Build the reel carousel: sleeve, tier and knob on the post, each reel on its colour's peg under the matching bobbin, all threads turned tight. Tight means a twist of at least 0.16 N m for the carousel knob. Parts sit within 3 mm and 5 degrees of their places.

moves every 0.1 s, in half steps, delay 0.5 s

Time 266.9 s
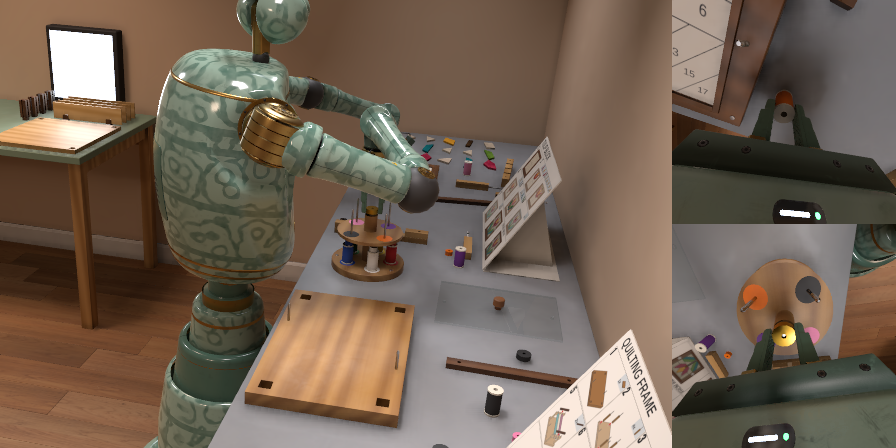C523 R536663654500600500404500529029e553622584 L555691789500600500503500400025e492614759

R498498499498604499500e506466502
R498498499501604498500
R498498499501604498500
R498498499500602500500
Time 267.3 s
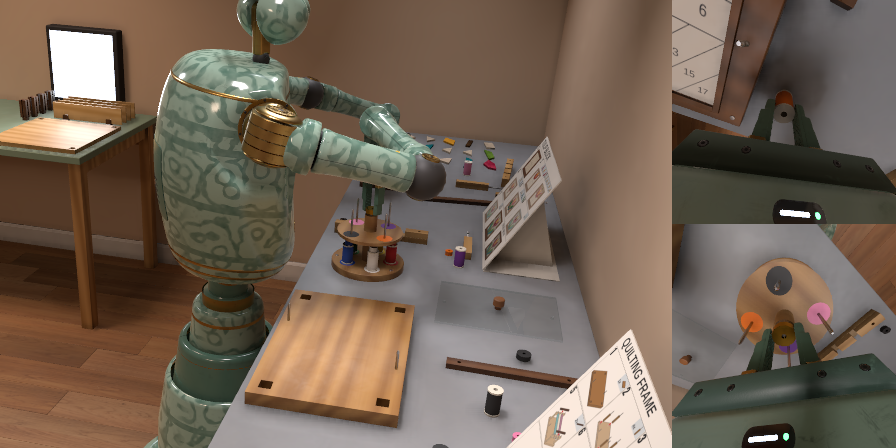C523 R536663654500600500454500589029e555614584 L555691789500600500503500400025e492614759

R498496499500602500500
R498496499501604498500e502466504
R498496499501604498500
R498496499501604498500
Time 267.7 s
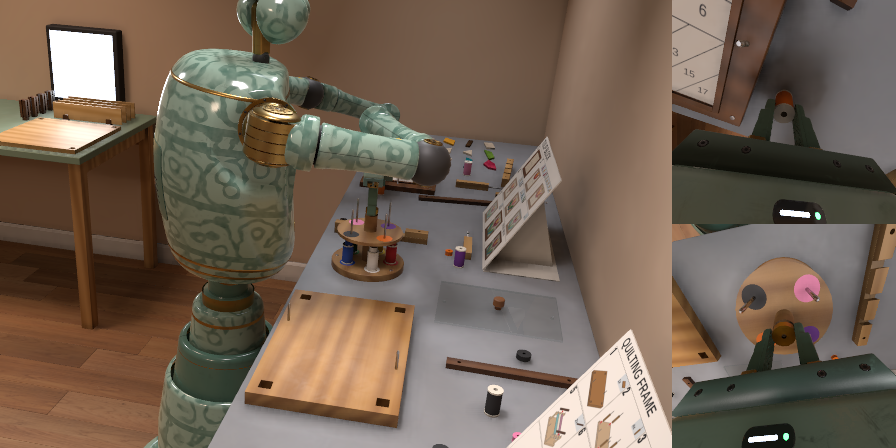C523 R536663654500600500531500595029e557606584 L555691789500600500503500400025e492614759

R498496499501604498500
R498496499501602498500
R498496499501602498500e496466509
R498496499501604498500
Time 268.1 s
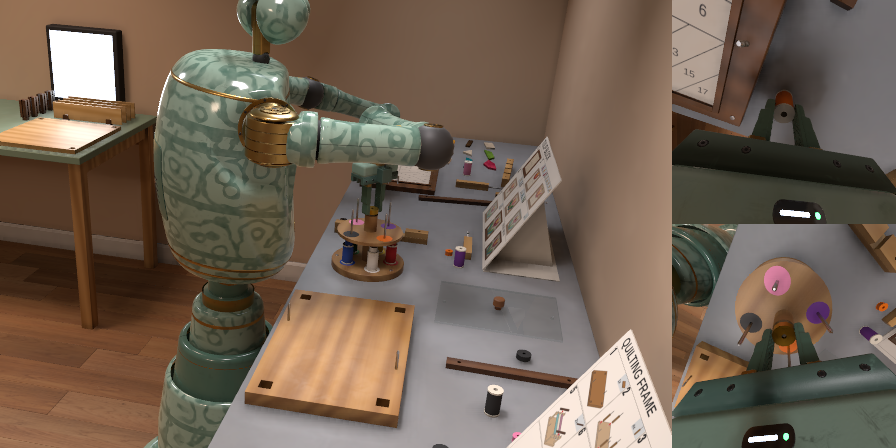C523 R536663654500600500589500545029e557599585 L555691789500600500503500400025e492614759

R497496498501604498500
R496496499500604500500
R496496499500604500500
R496494499500604500500e491466513
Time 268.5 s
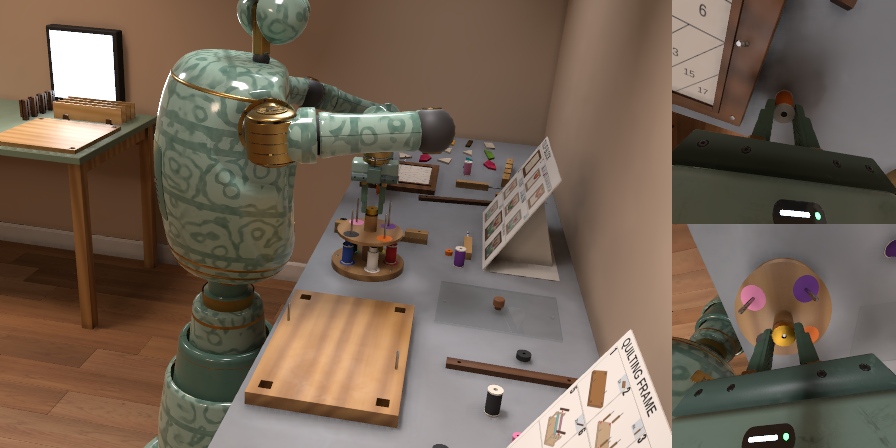C523 R536663654500600500595500468029e557591586 L555691789500600500503500400025e492614759

R496494499500602500500
R496494499501602498500
R496494499501604498500
R497494501500596500500
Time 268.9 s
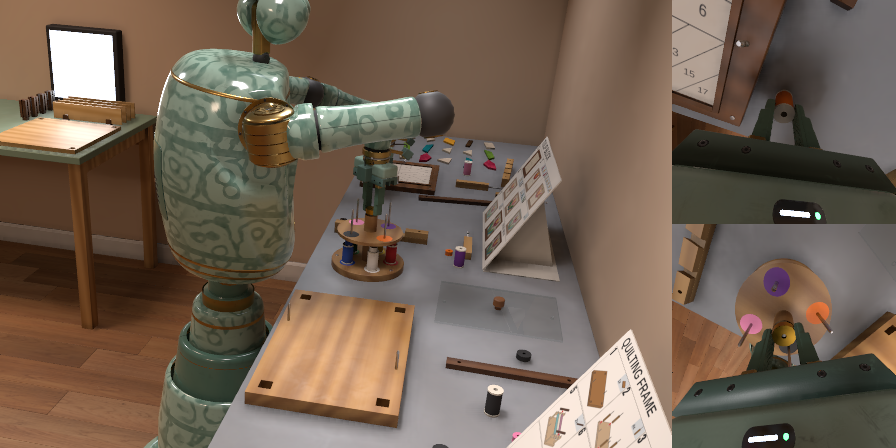C523 R536664654500600500543500410029e555583588 L555691789500600500503500400025e492614759

R497494501500560500500
hold
hold
hold
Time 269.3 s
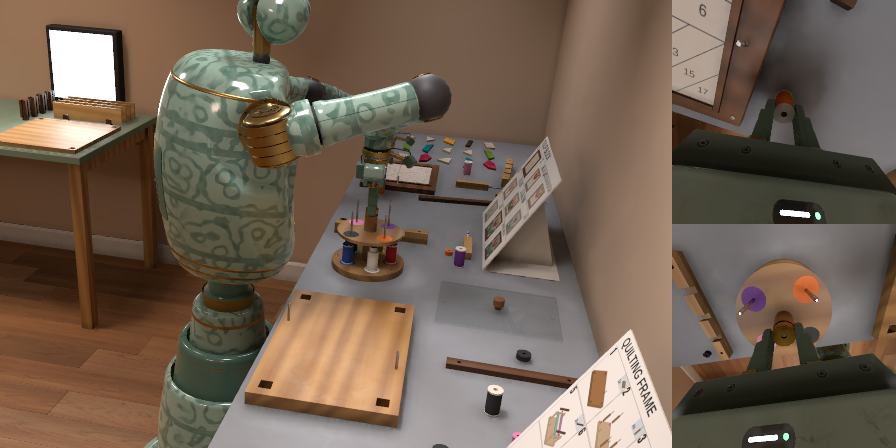C523 R536664653501600500467500406029e553575591 L555691789500600500503500400025e492614759

R497494501500500500515
hold
hold
hold
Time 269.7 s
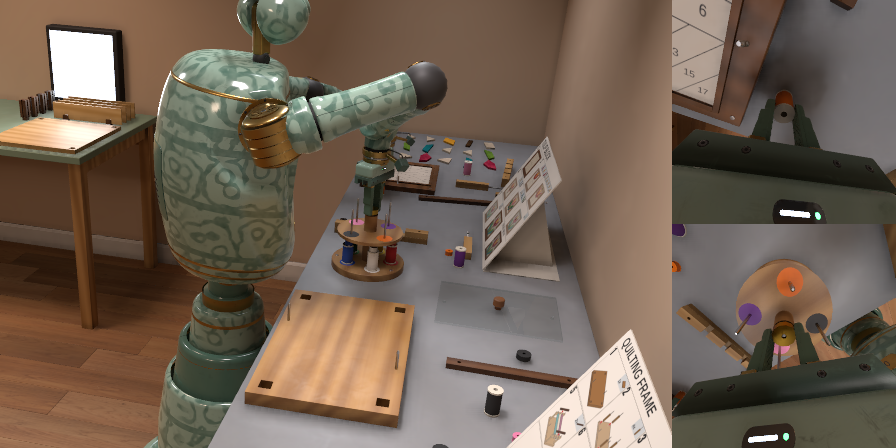C523 R536664653500600499443500418029e551572593 L555691789500600500503500400025e492614759

R500500500500474500500
R500500500500430500500
R498500499499402502500
R500500500499394502500
R500500500500392500500
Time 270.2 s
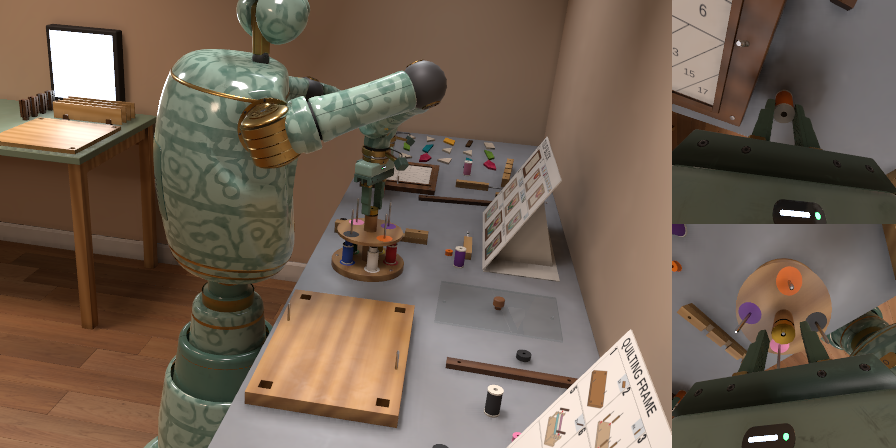C523 R536663653500600499443500418044e551572593 L555691789501600500503500400025e492614759

R500500500500392500500e512544486
R500500500497392501500
R500500500497392501500
R497500501499392502500
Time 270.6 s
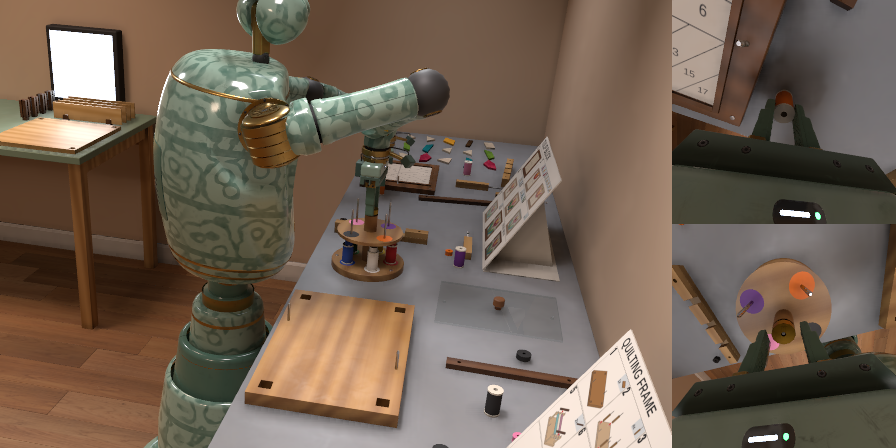C523 R536663653500600499495499400044e554578590 L555691789500600500503500400025e492614759

R498502499500392500500
R500502500500392500500e504542491
R500500500499392502500
R500500500497392501500
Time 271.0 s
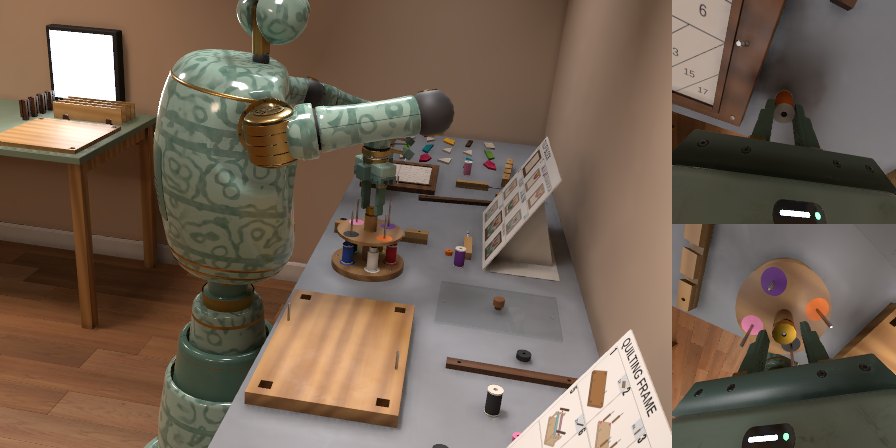C523 R536663654500600499570499429044e556587587 L555691789500600500503500400025e492614759

R500500500498392499500
R500500500500392500500e499540494
R498500499499392502500
R498500499499392502500
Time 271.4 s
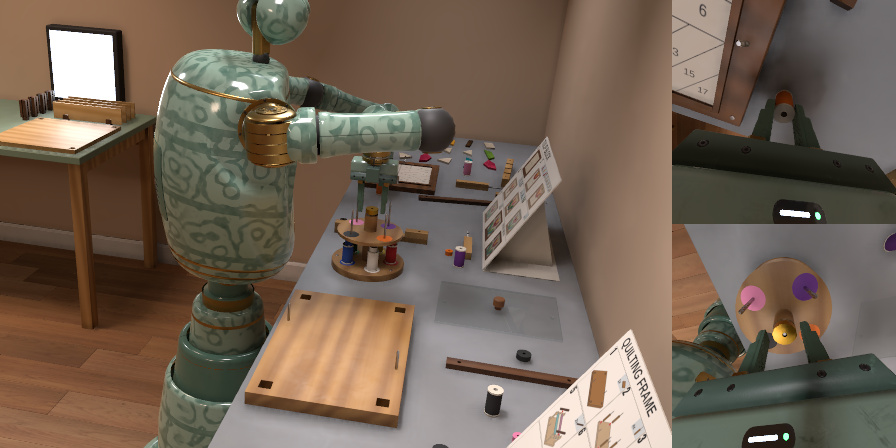C523 R536663654500600500600500504044e557596585 L555691789500600500503500400025e492614759

R499500502500392500500
R500500500500394500500e494540498
R500500500499394502500
R500500500499392502500
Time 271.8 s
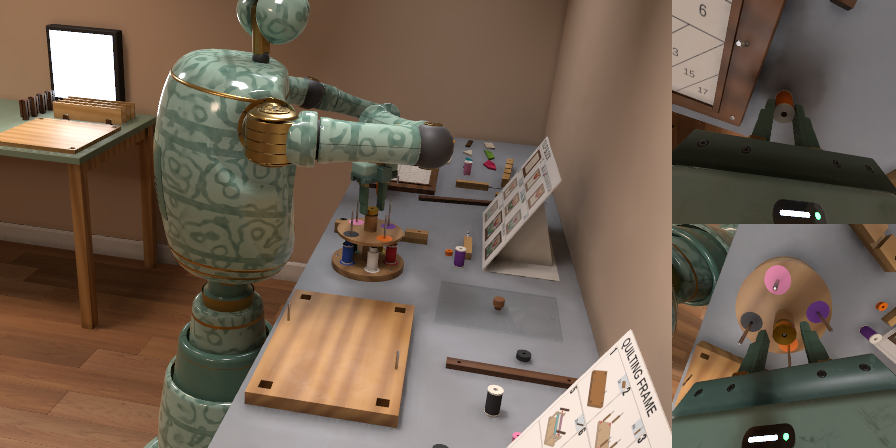C523 R536663653500600499564500577044e557604584 L555691789500600500503500400025e492614759

R500500500500392500500
R498500499500392500500e491540503
R498500499500392500500
R499500502500392500500
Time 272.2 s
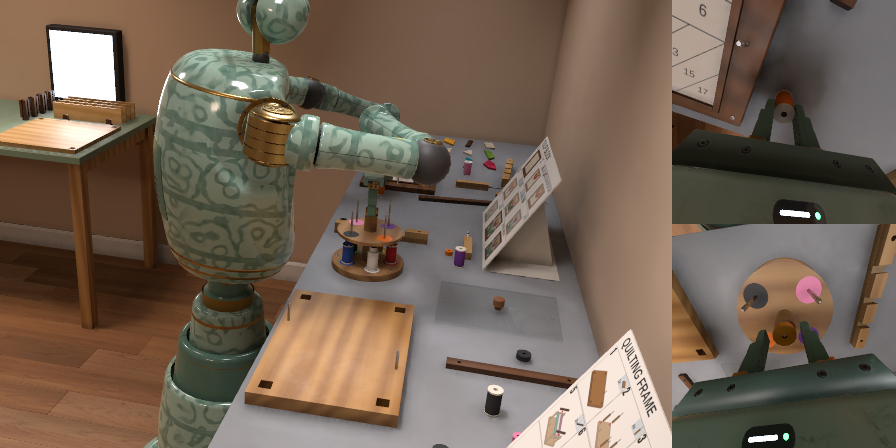C523 R536663653500600499487501599044e556612584 L555691789500600500503500400025e492614759

R499500502497392501500e485536507
R500500500497410501496
R500500500500444500500
R500500500500474500500
